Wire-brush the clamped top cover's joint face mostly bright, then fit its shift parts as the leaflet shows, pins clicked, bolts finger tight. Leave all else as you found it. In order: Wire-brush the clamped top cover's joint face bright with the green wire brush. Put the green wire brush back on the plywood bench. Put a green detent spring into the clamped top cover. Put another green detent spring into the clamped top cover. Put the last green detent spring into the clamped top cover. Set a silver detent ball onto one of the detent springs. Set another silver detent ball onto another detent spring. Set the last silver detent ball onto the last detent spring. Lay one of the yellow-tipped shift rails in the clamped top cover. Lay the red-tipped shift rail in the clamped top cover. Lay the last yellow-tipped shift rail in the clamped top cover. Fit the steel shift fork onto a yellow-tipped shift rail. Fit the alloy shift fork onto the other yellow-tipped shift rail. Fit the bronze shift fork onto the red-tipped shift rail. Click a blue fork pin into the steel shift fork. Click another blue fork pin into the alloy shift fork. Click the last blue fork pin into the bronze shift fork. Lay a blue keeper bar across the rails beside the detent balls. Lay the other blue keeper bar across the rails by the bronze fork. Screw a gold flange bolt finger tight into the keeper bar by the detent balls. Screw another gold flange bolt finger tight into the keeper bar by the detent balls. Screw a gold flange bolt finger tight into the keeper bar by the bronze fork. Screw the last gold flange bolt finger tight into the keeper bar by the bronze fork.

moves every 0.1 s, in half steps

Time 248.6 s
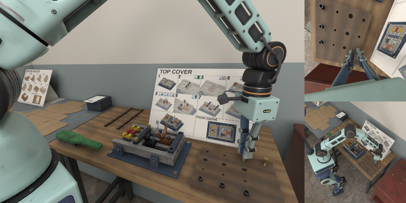C520 R569581351500600501494499600012e502456335

hold
R500500500500500500495
hold
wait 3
R500486500
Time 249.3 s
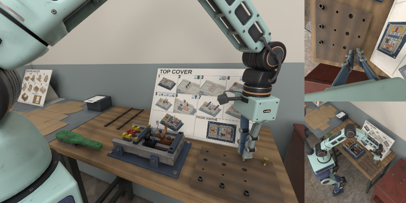C520 R569581351500600501494499600012e502456335

R500470500
R500460500
R498454501500496500500
R490446507500474500500
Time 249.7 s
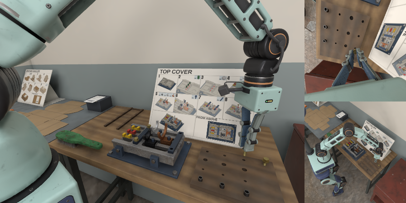C520 R569573351500600501493499600012e499452334

R481442511500448500500
R473448514500424500500
R467460514501408502500
R464470518501402502500
